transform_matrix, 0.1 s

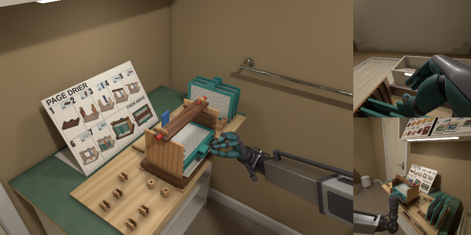R 684 -101 111, 58 81 9, -13 -2 99, 16, tips 15 32 122, 24 63 123, 6 63 123, -8 31 78, -18 32 70. Base. Camera 351 481 695, 54 -61 -57, -74 -67 2
matrix: -0.804 -0.128 0.581 0.684 0.588 -0.016 0.809 -0.101 -0.095 0.992 0.088 0.111; gripper: 0.016; thumb: 0.015 0.032 0.122; index: 0.024 0.063 0.123; middle: 0.006 0.063 0.123; ring: -0.008 0.031 0.078; little: -0.018 0.032 0.070
base: 0.000 0.000 0.000

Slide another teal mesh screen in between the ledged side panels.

matrix: -0.714 0.026 0.699 0.683 0.693 -0.116 0.712 -0.141 0.100 0.993 0.065 0.128; ring: -0.008 0.031 0.077; little: -0.018 0.033 0.070
